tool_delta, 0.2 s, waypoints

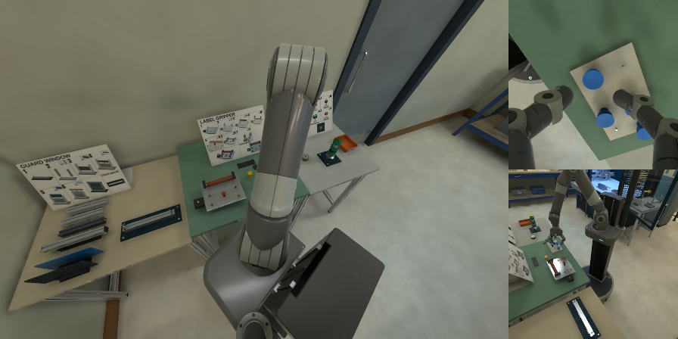R 95 792 499, 0 100 0, 13 0 99, 46, tips 0 -35 176, 30 125 157, 0 34 178, -30 117 164. Base. Head -45 53. Camera 884, 0 80 60, 100 0 0

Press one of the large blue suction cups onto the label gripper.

R500500500500500500501t500500500i500500500m500500500r500504496 B500500500
